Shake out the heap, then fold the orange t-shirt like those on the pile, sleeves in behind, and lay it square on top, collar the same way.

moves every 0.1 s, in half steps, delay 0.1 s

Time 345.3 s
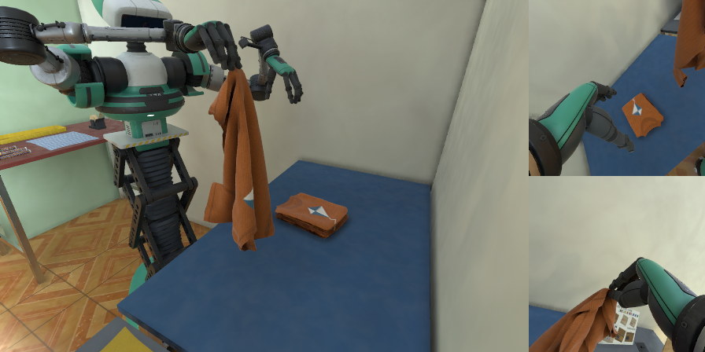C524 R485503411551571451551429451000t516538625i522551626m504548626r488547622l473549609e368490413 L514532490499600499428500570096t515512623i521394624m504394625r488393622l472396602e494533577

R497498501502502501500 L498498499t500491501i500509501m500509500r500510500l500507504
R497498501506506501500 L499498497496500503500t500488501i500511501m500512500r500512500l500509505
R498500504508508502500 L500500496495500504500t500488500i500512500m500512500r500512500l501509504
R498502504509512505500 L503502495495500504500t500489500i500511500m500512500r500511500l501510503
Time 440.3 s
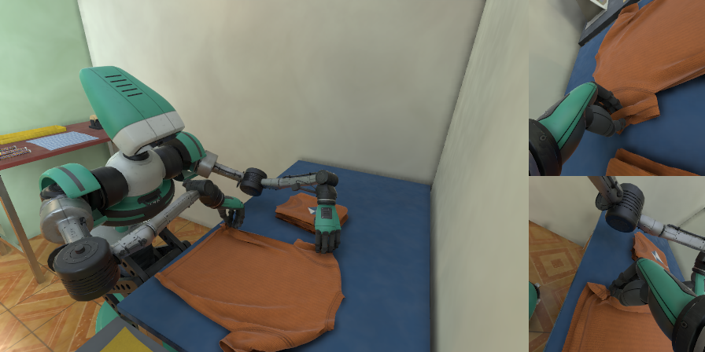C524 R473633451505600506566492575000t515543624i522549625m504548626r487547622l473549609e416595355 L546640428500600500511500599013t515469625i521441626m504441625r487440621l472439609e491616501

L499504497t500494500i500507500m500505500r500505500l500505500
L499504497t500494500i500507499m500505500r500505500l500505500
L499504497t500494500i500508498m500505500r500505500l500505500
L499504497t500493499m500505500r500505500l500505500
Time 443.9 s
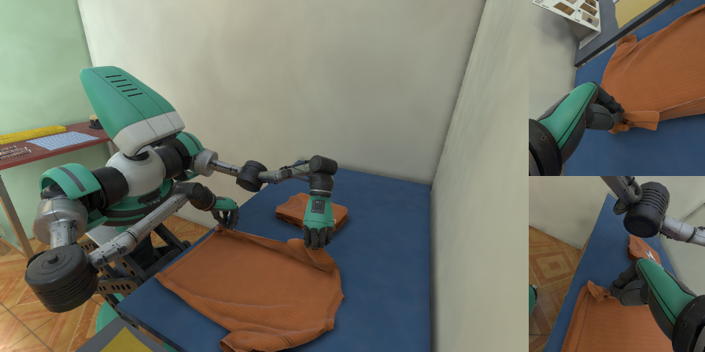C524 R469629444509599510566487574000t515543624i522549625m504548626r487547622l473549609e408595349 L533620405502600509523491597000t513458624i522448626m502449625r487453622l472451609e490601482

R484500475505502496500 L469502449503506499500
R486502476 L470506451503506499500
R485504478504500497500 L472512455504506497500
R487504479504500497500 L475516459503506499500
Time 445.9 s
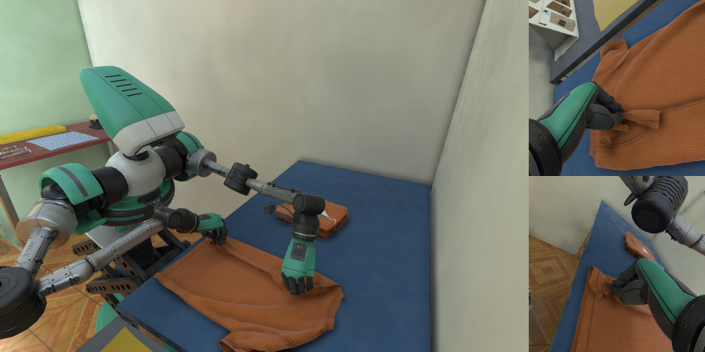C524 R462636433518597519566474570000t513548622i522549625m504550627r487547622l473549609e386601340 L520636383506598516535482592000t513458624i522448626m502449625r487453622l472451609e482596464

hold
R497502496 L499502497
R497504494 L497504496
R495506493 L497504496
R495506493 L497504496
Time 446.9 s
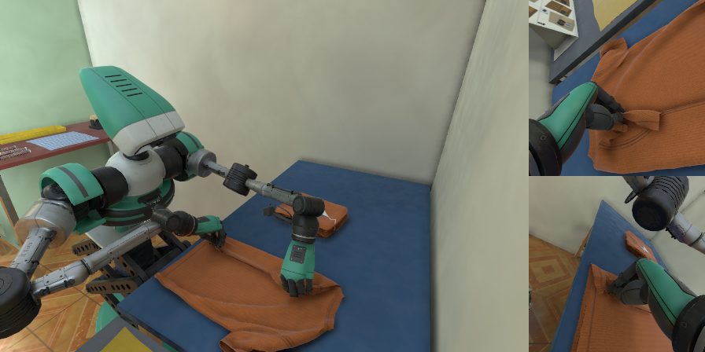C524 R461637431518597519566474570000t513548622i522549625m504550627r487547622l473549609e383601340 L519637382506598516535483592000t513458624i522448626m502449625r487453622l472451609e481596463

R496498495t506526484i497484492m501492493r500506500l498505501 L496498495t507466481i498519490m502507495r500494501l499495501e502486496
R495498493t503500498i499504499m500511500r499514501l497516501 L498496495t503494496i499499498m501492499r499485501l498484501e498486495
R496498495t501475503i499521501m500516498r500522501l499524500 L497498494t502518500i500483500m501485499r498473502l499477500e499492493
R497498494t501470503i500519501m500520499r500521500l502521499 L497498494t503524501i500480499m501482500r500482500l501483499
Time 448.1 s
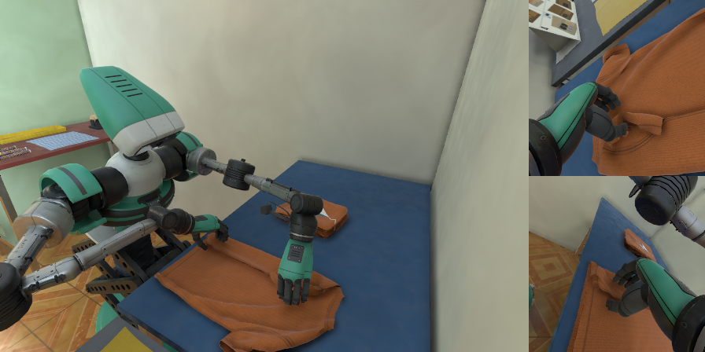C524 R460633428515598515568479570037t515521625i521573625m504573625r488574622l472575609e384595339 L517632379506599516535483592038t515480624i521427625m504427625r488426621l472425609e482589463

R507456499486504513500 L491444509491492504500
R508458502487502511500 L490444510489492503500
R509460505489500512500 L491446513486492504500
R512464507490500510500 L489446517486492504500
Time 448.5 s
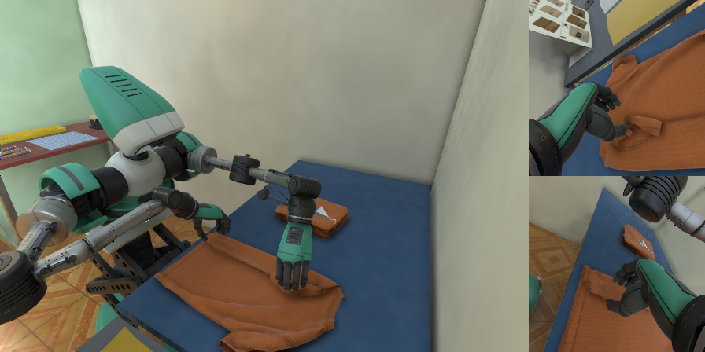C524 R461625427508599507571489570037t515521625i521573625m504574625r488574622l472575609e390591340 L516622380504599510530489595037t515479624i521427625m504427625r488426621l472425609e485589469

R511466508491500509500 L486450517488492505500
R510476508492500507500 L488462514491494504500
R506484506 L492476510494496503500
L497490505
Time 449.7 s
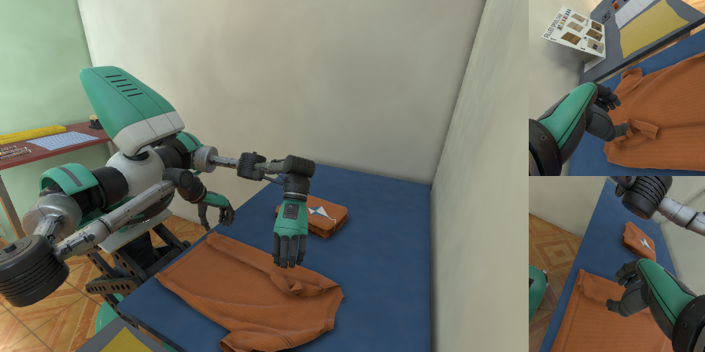C524 R463618428501600500571499571037t515521625i521573625m504574625r488574622l472575609e398585343 L513611384500600500525500597037t515479624i521427625m504427625r488426621l472425609e490590478

R497498494500500500500 B500457501
B501446501
B501439500
R498500499 B501437501
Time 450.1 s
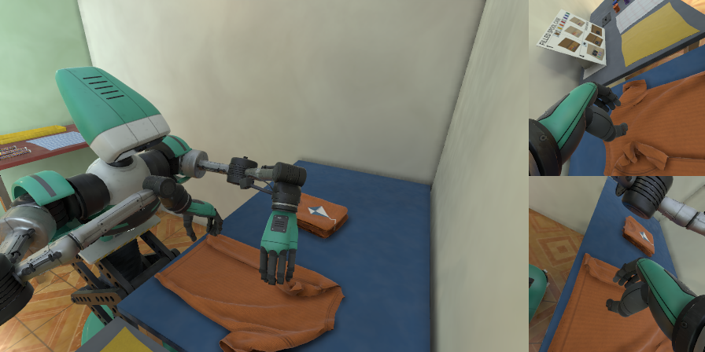C524 R453618410500600500571500571037t515521625i521573625m504574625r488574622l472575609e388585325 L503611365500600500525500597037t515479624i521427625m504427625r488426621l472425609e480590459

B500441501
B500449501
B500461501
B500475501
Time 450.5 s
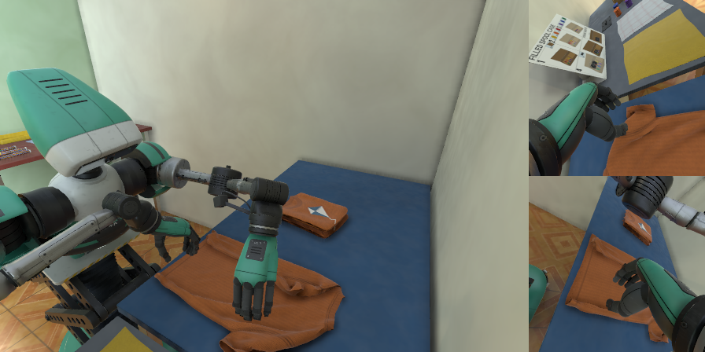C524 R443618391501600500570499571037t515521625i521573625m504574625r488574622l472575609e378585306 L492611346500600501524499597037t515479624i521427625m504427625r488426621l472425609e469590441

hold
hold
hold
hold
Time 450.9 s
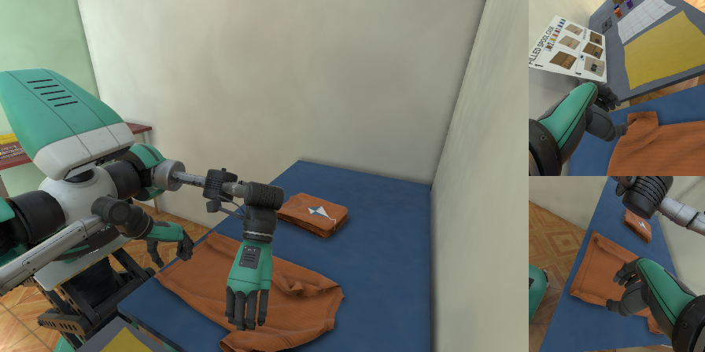C524 R442618390500600500570500571037t515521625i521573625m504574625r488574622l472575609e377585304 L492611346500600500524500597037t515479624i521427625m504427625r488426621l472425609e468590439

hold
hold
hold
hold
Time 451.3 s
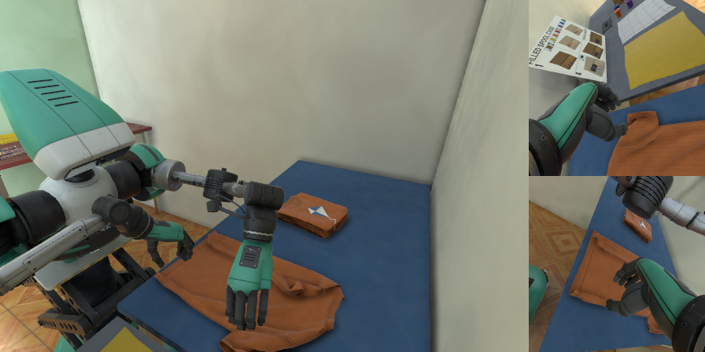C524 R442618389500600500570500571037t515521625i521573625m504574625r488574622l472575609e377585304 L492611345500600501524499597037t515479624i521427625m504427625r488426621l472425609e468590439

hold
hold
R497502501m500499500 L499504497500502500500r500501500l500502500
R497508501 L497512496t500496500i500502500r500502500
R493516501499500502500 L497526494500506500500t501483496i500508498m500504499
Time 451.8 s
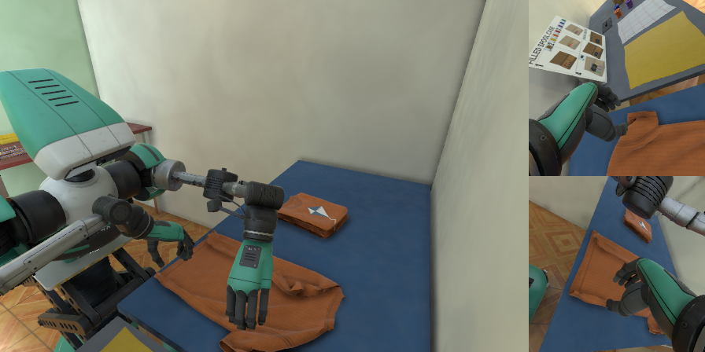C524 R442618389501600500570500571037t515521625i521573625m504573625r488574622l472575609e377585304 L492611345500600501525499597037t515479624i521427625m504427625r488426621l472425609e468590439

R490522501498500504500 L497536489500508500500t500496500i500502500m500501500
R487528502 L496542486500510500500t501485496i500508498m500505499
R486530504496498503500 L496546486498510499500t499508502i500497501m500500501
R486532504 L497546489498510499500
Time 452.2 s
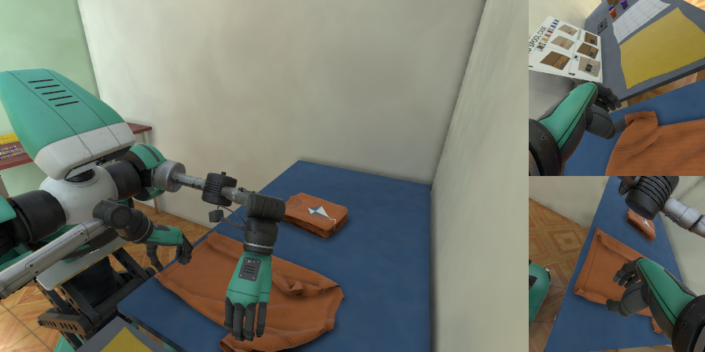C524 R440623390499600499570501571037t515521625i521573625m504573625r488574622l472575609e377587304 L491618343500600501529500596023t516469623i521432624m504430624r488428621l472427609e467593437

R485532506 L499546490500510500500
R484534505503498499500 L499544490500510500500
R482532504504498497500 L499540490500510500500t500502500
R487526502504498497500 L498532495
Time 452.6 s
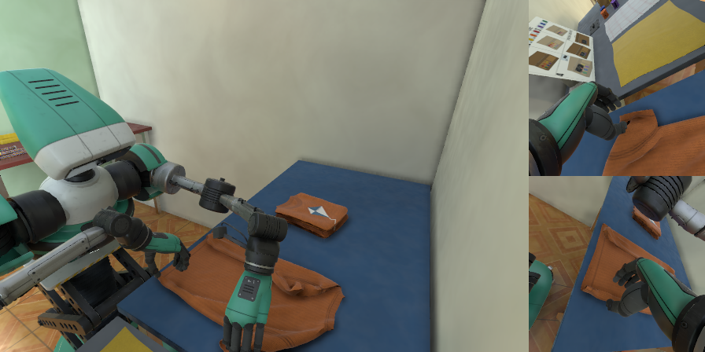C524 R437630391499600499569502572037t515521625i521573625m504573625r488574622l472575609e375591303 L490628341500600500537500593032t515477624i521429625m504429625r488428621l472427609e465598434

R492518502501498498500 L499520497500504500500
R496508503501498498500
L500502500
hold
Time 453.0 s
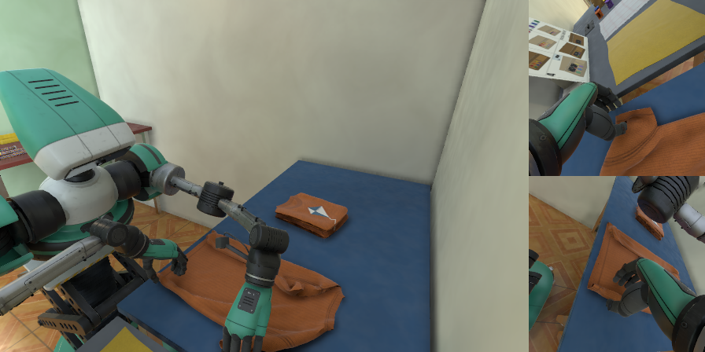C524 R435633391500600500568500573037t515521625i521573625m504573625r488574622l472575609e373592302 L490632340500600500539500592033t515477624i521429625m504429625r488428621l472427609e465599433

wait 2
R500502500 L500502500
R500506500 L500506500
R500512500 L498514499
R500514500 L497518501
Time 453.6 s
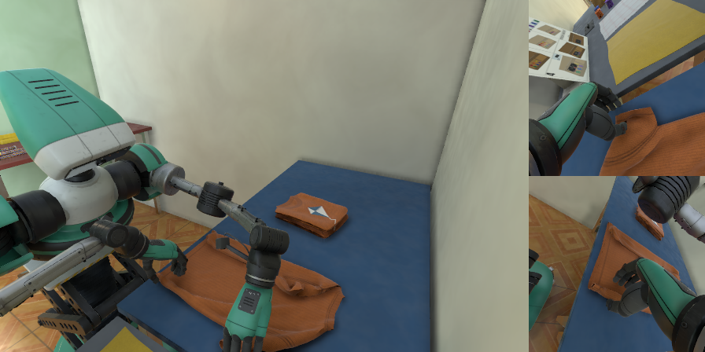C524 R435634391500600500568500573037t515521625i521573625m504573625r488574622l472575609e373593302 L491633340500600500539500592033t515478624i521429625m504429625r488428621l472427609e465599433

R500516500 L499522502
R499518502 L502522501
R499518502 L500522500
R497516501 L500520500
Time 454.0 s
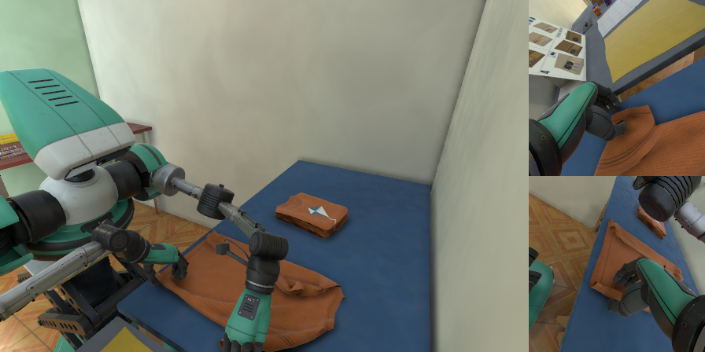C524 R435638391500600500568500573037t515521625i521573625m504573625r488574622l472575609e373594302 L490637340500600500539500592033t515478624i521429625m504429625r488428621l472427609e464602433

R498512499 L500516500
R500510500 L500510500
hold
hold
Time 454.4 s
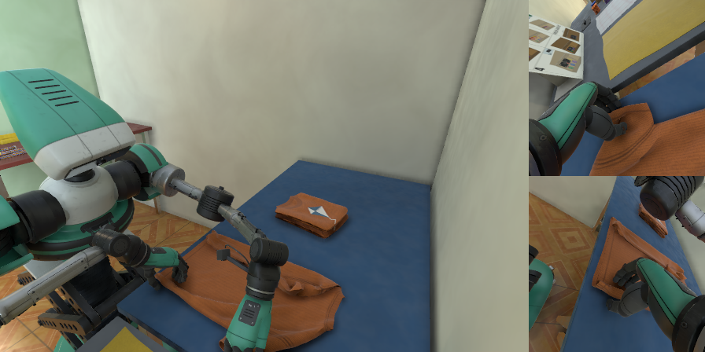C524 R435640391500600500568500573037t515521625i521572625m504572625r488574622l472575609e373595302 L490640340500600500539500592033t515478624i521429625m504429625r488428621l472427609e464603433

hold
Ri501500500
Rt500504500i501498500m500498500r500497500l500497500 Lt501498500i500502500m500503500r500502500l500503500
R502502501t500506500i500495500m500496500r500495500l500494500 L501502503t501496500i500504500m500505500r500505500l500506500
Rm500496500r500495500 Li500504500m500505500
R503502504t500505500i500495500m500496500r500495500l500495500 L502502505t500496500i500504500m500505500r500505500l501505500
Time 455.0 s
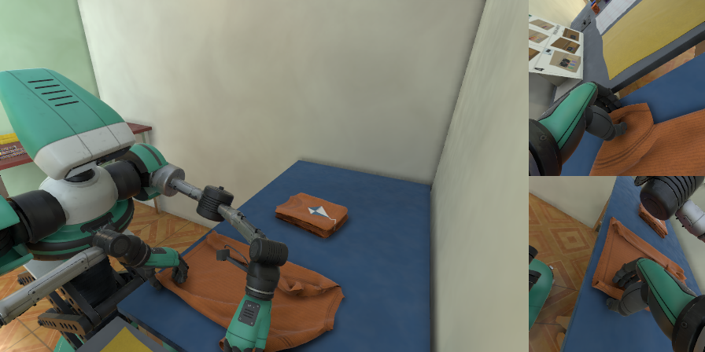C524 R436640391500600500568500573032t515524625i521571625m504570625r488571622l472572609e373595302 L490640340500600500539500592030t515477624i521431625m504432625r488430621l472430609e464603434

R503502504t500505500i500495500m500496500r500495500l500495500 L503502504t500496500i500504500m500505500r500505500l501505500
R504502505t500505500i500495500m500496501r500495500l500495500 L503502504i500504500m500505500r500505500l500505500
R503502504t500505500i500495500m500496501r500495500l501495500 L503502504t501496500i500504500m500505500r500505500l500504500
R503502504t500505500i500495500m500495500r500495500l501495500 L502502505t500496500i500504500m500505500r500505500l500504500
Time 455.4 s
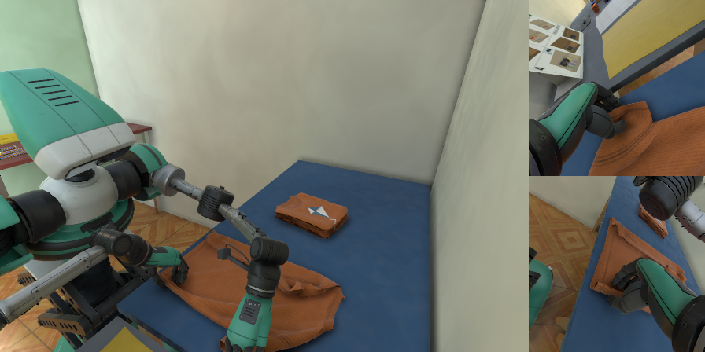C524 R436640392500600500568499573020t515530625i521565625m504565625r488565622l472566609e374595303 L491640341500600500539500592021t515473624i521436625m504438625r488437622l473436609e465603434

R503502504t500505500i500495500m500495500r500495500l500495500 L502502505t500496500i500504500m500505500r500505500l500505500
R503502504t500505500i500495500m500495500r500494500l500495500 L502502505t500496500i500505500m500506500r500505500
R503502504t500505500i500494500m500495500r500494500l500495500 Lt500495500i500505500m500506500r500505500l500505500
R504502502t500506500i500494500m500495500r500494500l500495500 L503502504t500495500i500505500m500506500r500505500l500505500
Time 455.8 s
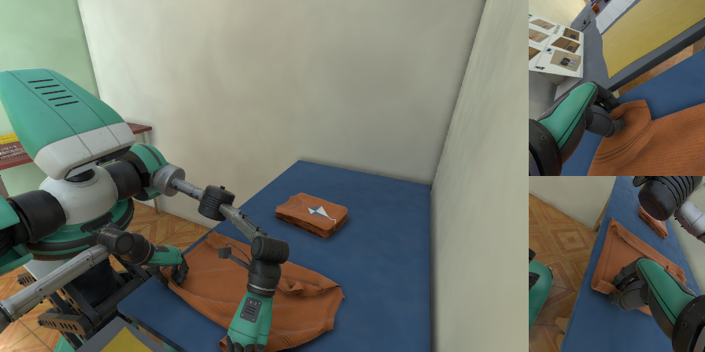C524 R437640393500600500568500573009t515535625i521559626m504559625r488558622l472560609e375596303 L491640342500600500539500592011t515469624i521441625m504445626r488443622l472442609e465603435

R504502502t500506500i500494500m500495500r500494500l500495500 L503502504t500495500i500505500m500506499r500505500l500505500
Rt500507499i500493499m500495500r500494500l500495500 Lt500495500i500505500m500505499r500505500l500505500
Rt500508499i500492499m500494500r500494499l500495500 L499504502t500495500i500506500r500505500l500505500
Rt500504499i500492498m500494499l500496500 Lt500494500i500506499r500504500
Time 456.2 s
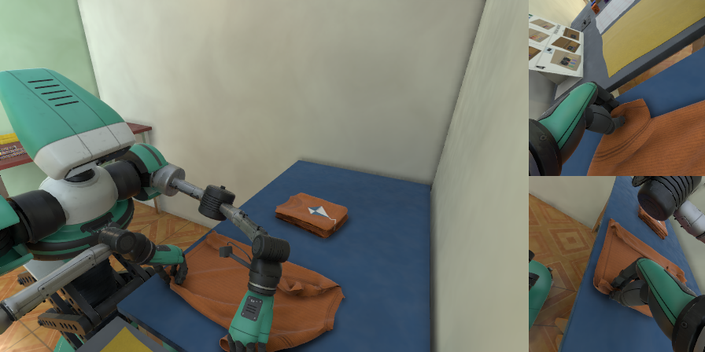C524 R438640394500600500568500573000t515539626i521554626m504554626r488550622l472552609e376595304 L492640342500600500539500592000t515464625i521447626m504452626r488450622l472449609e465603436

R500504500i500497499m500493499 Lt500493500
R500504500t502523491i498488495m501493496 Lt502487496i499507497m500504498
Rt505540481i497480491m501490494 Lt504469487i498517493m501509496
Rt507552469i497473486m501487492 Lt507456474i497525487m501513493
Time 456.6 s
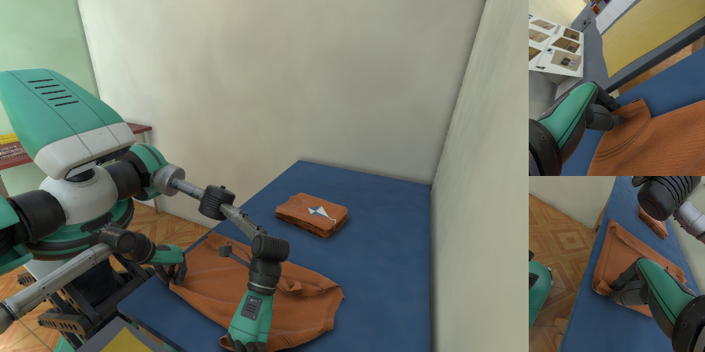C524 R438640394500600500568500573000t515538626i521550625m504551626r488547621l472549609e376596304 L491640342500600500539500592000t514463626i521449626m504452626r488453622l472451609e465603436

Rm501487492 Lt508453470i497528485m501514492
hold
hold
hold
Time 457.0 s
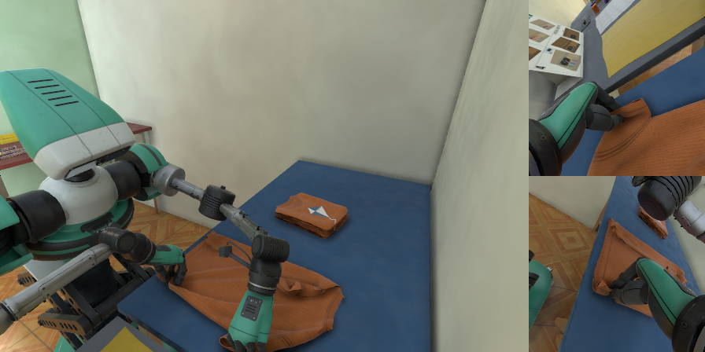C524 R437640394500600500568500573000t515540626i521551626m505550625r488547621l472549609e376596304 L491640342500600500539500592000t514461625i521450626m504453626r488453622l472451609e465603436

hold
L502502501t508454471
R500500500 L502498501
R500498500499500502500 L502492501497500501500
R502494501e508488502 L501486503495500502500e506494510
R501492503496500503500 L502482505495500502500
R501490503 L503478506495500502500
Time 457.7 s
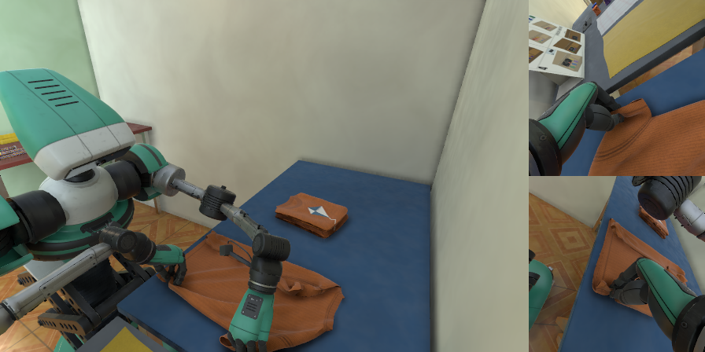C524 R438639394499600500568501573000t515540626i521551626m505551625r488547621l472549609e378594304 L492638343499600498539502592000t514461625i521450626m504453626r488453622l472451609e466603438

R500490504496500503500 L503476506495500502500
R503488504 L506472510494500503500
R503486506496500503500 L506472515494500503500
R503486506495500504500 L510470519494500503500
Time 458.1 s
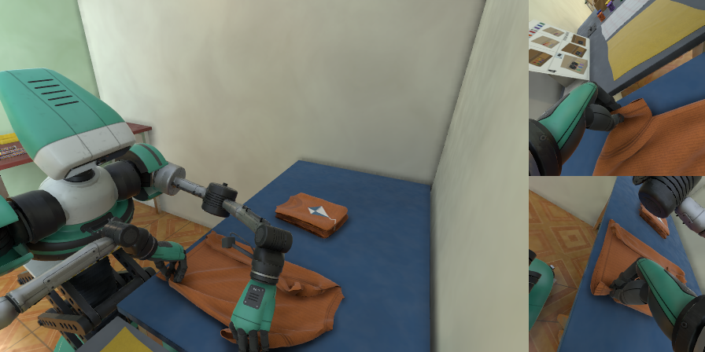C524 R438637394498600497568503573000t515541626i521551626m505551625r488547621l472549609e380592305 L493633344498600494539506592000t514461625i521450626m504453626r488453622l472451609e467602440

R504486509495498504500 L513470523494500503500
R506486510495498504500 L515468527491500504500
R507486513 L517468532491498504500
R506486515495500504500 L520470538491498504500
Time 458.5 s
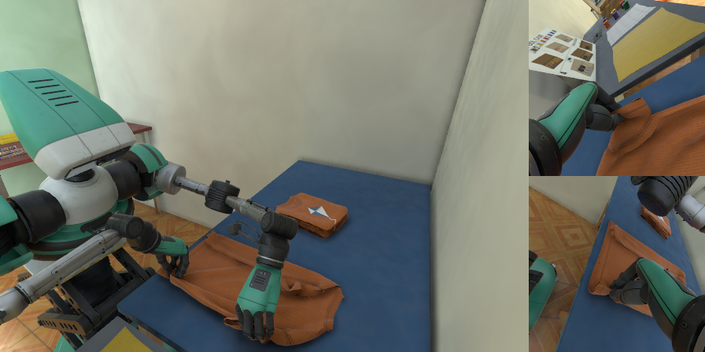C524 R439635395495600495568507573000t515541626i521551626m505551625r488547621l472549609e383590307 L495628348496599490539511591000t514461625i521450626m504453626r488453622l472451609e469602443

R507486516495500504500 L521472541491500504500
R509486516495500504500 L523474545491500504500
R509488516495500504500 L527476547491500504500
R508490518495500504500 L529480550491500504500e507500541
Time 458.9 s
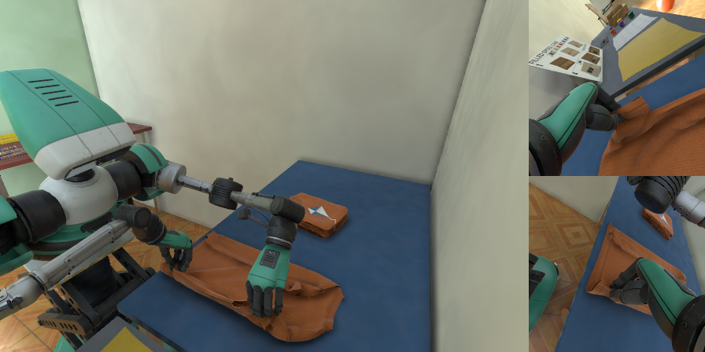C524 R441632399492599491567512573000t515541625i521551626m505551625r488547621l472549609e389588311 L500622357493598482537519591000t514461625i521450626m504453626r488453622l472451609e471603452

R510492519495498504500 L528486552491500504500
R512494520495498504500 L530490553491500504500
R512496520494500503500 L530494553491500504500
R510500519495500504500 L528498552491498504500
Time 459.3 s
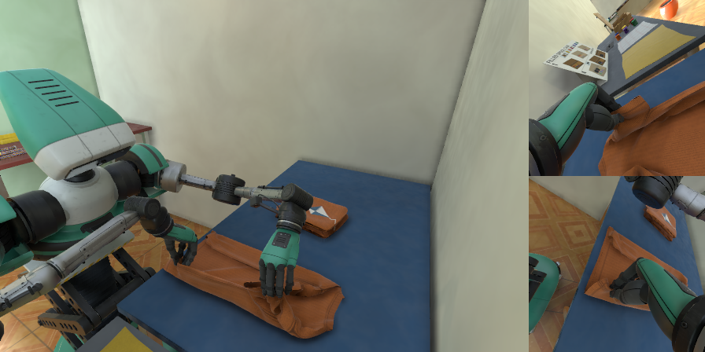C524 R443630402489599488566517573000t515541625i521551626m505551625r488547621l472549609e395586315 L506619366490597476537526589000t514460625i521450626m504453626r488453622l472451609e472604460

R509502516495500504500 L528504549491498504500
R509502516495498504500 L525510546491500504500
R507504516494498503500 L524514543491500504500
R508506514495500504500 L522516539491500504500
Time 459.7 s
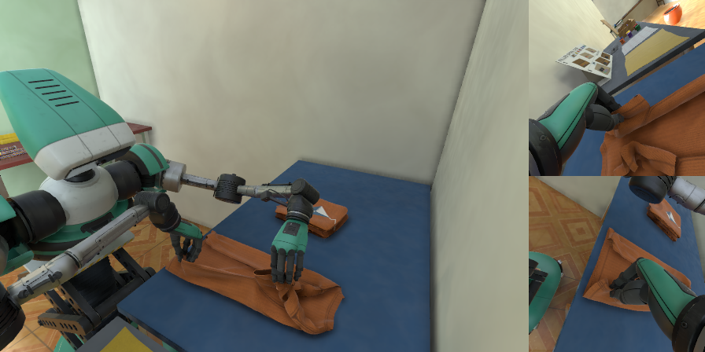C524 R445631406486598484565521573000t515541625i521552626m505551625r488547621l472549609e400585320 L511620376488594470535533588000t514460625i521450626m504453626r488453622l472451609e472607466

R507508513495500504500 L520518534492500502500
R506508510496500503500 L516520529492500502500
R504508509496500503500 L513522526492500502500
R503508506496500503500 L510524519492500502500
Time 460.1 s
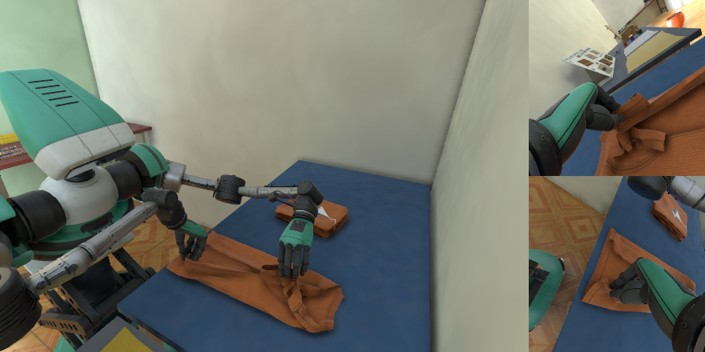C524 R446632408483597481564525572000t515541625i522552626m505551625r488547621l472549609e402585323 L515624382486592464534539586000t514460625i521450626m504453626r488453622l472451609e471610469

R503510506496500503500 L509524516494498503500
R502510505496498503500 L507524513495498502500
R502508505 L506522510495500502500
R501508503496500503500 L503518506495500502500e497506505
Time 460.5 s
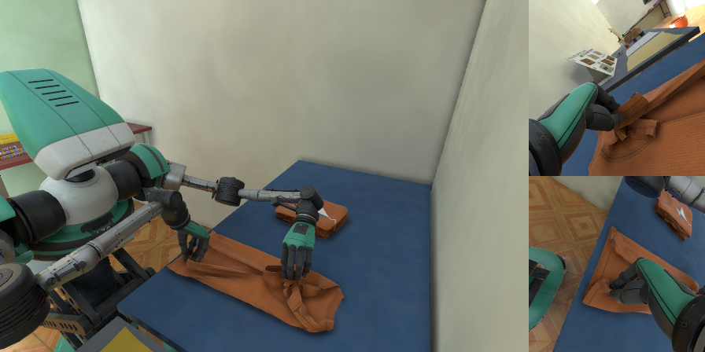C524 R446634409481596479563528572000t515541625i522552626m505551625r488547621l472549609e404585325 L517629385485590460533543584000t514460625i521449626m504453626r488453622l472451609e470613471

R500508500 L501518503496500503500e497504505
R500506500 L501516503496500503500
R499506502499500502500 L499514502
L500508500497500501500
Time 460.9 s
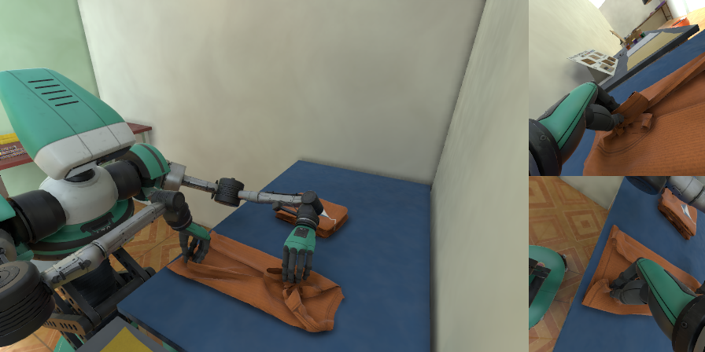C524 R447636409480595477563530571000t515541625i522552626m505551625r488547621l472549609e405585326 L518632386483589457532546583000t514460625i521449626m504453626r488453622l472451609e470613472

hold
hold
hold
hold
hold
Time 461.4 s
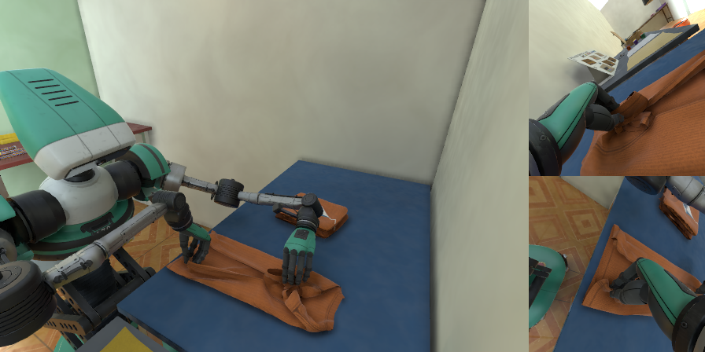C524 R447636409480595477563531571000t515541625i522552626m505551625r488547621l472549609e405585326 L518633386483588456532547582000t514460625i521449626m504453626r488453622l472451609e469614472

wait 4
L496494498501500498500
R500498500 L495490493504500497500
L492480486506500497500
L487474477511500497500
R500498500 L482468470515500494500
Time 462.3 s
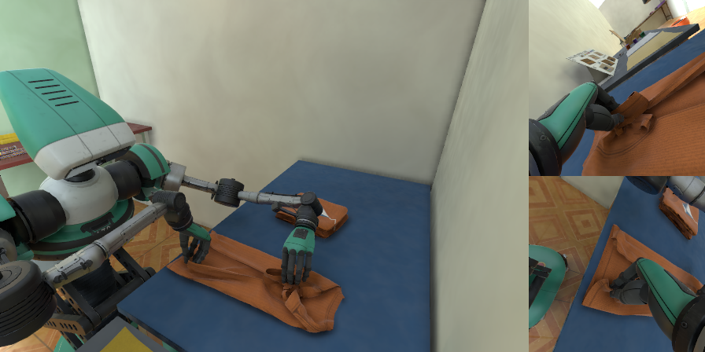C524 R447636409480595477563531571000t515541625i522552626m505551625r488547621l472549609e405585326 L517631385484589458532545583000t514460625i521450626m504453626r488453622l472451609e470613471

R500496500 L479468463517500494500
L477472460517500494500
R497496501 L475478459517500494500
R498496499 L472482455517502494500
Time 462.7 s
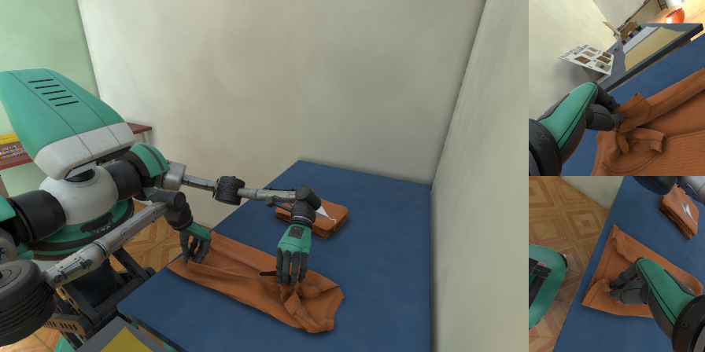C524 R447635409480595477563531571000t515541625i522552626m505551625r488547621l472549609e405585326 L513625378488594468534534588000t514460625i521450626m504453626r488453622l472451609e471609467

L471482452516502493500
R500496500 L471488452516502493500
R499494502 L473496453517502494500
R499494502 L473508453515500494500e500480463
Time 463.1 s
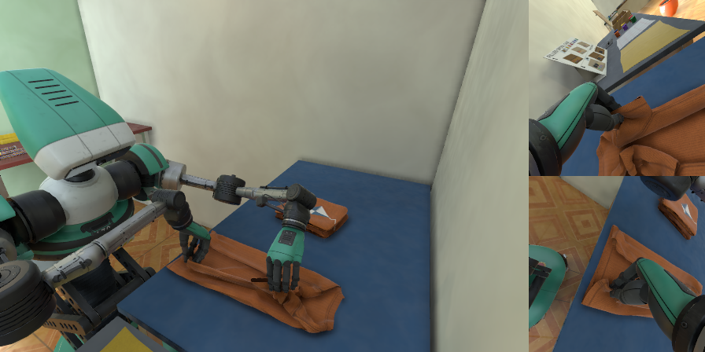C524 R447635409480595477563531571000t515541625i522552626m505551625r488547621l472549609e405584326 L507623368493598481537521591000t514460625i521450626m504453626r488453622l472451609e472604458

R500496500 L472522451513500493500e498488467
R500496500 L476532457512500495500
L480534466511500497500
R501496503 L493522487504500497500
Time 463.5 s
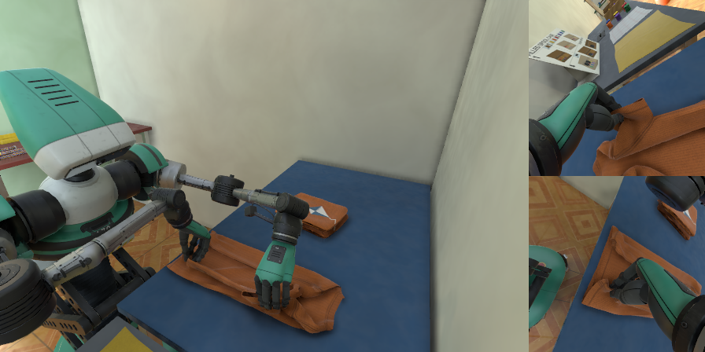C524 R447634409480595477563531571000t515541625i522552626m505551625r488547621l472549609e405584326 L502626361496599489538512592000t514460625i521450626m504453626r488453622l472451609e471602453

R502498508 L505508512495500502500
R505498512 L519498536486500504500
R507500513 L528496552483500506500i496528484
R507500513 L531500556480500507500
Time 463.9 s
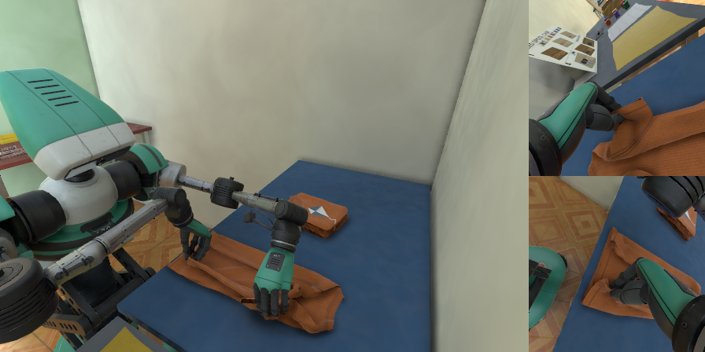C524 R447634411480595477563531571000t515541625i522552626m505551625r488547621l472549609e406584328 L504629362495599486538515591000t514460625i521450626m504453626r488453622l472451609e471606457

R507502513 L528502552480498507500
R505504512 L526510548479498509500
R505506512 L525516546479498509500
R505508512 L523522540482500508500
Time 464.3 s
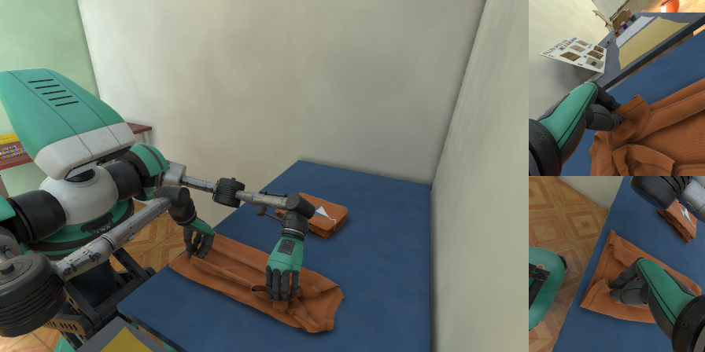C524 R449634413480595477563531571000t515541625i522552626m505551625r488547621l472549609e408584330 L509630372489595472535530589000t514460624i522449626m504453626r488453622l472451609e471611465

R504508509 L520522534484500505500
R503506506 L513516523488500505500
L506510515
R501500503 L503504506497500501500
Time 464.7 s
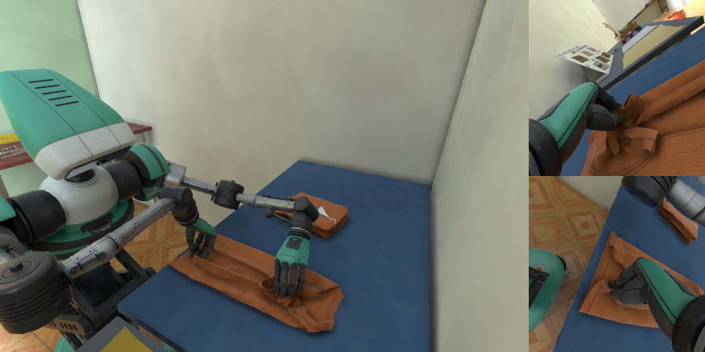C524 R450636415479595477563531571000t515541625i522552626m505551625r488547621l472549609e409585332 L513634378486592463533540585000t514460624i522449626m504453626r488453622l472451609e469615469

hold
hold
hold
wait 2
R500502500 L501498503505500498500
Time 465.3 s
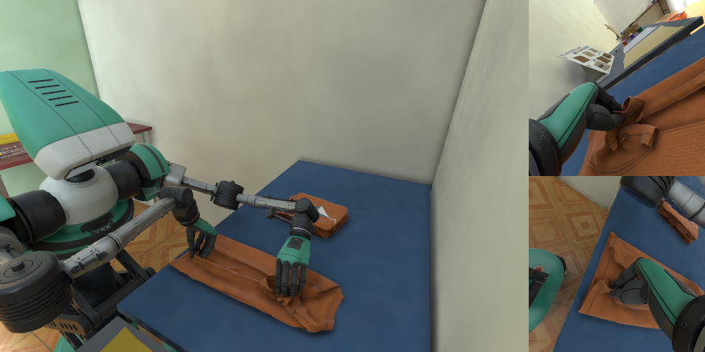C524 R450636415480595477563531571000t515541625i522552626m505551625r488547621l472549609e409585332 L513634378486591462533541585000t514460624i522449626m504453626r488453622l472451609e469615469

L503498506511500497500
R500504500 L506496510515500494500
L508496511516500495500
R499502502 L506496510515500494500
